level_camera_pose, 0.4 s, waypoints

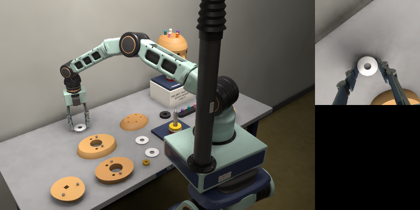R -380 823 1239, 0 100 -1, 94 0 34, 57. Base. Camera 851, -1 50 86, 100 1 0
R405706560500600499594500534057 B500500500

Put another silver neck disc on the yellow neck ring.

R438684557500600499594501534049
